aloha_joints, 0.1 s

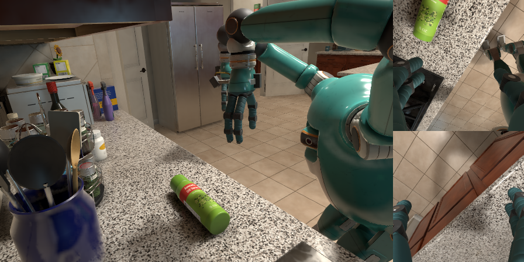R joints 140 52 -80 94 121 -98 -15, 438 -43 205, 0 0 -100, 0 100 0, 126, tips 0 -75 146, 12 74 147, -12 74 147. L joints 13 139 32 105 -43 94 -73, 374 293 222, -3 8 -100, -36 -93 -6, 97, tips 0 58 146, 12 -56 147, -12 -56 147. Torso joints 415. Camera 363 871 442, 21 -91 -36, -98 -20 -6
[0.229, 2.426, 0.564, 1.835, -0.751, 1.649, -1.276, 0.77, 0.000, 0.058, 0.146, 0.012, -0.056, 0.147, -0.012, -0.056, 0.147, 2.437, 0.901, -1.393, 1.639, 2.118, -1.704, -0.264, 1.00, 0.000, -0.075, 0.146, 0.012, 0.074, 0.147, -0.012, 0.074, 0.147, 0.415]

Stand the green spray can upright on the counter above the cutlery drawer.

[0.010, 2.435, 0.669, 1.777, -0.861, 1.578, -1.430, 0.71, 0.000, 0.052, 0.146, 0.012, -0.052, 0.147, -0.012, -0.052, 0.147, 2.442, 0.902, -1.391, 1.637, 2.120, -1.707, -0.264, 1.00, 0.000, -0.075, 0.146, 0.012, 0.074, 0.147, -0.012, 0.074, 0.147, 0.414]
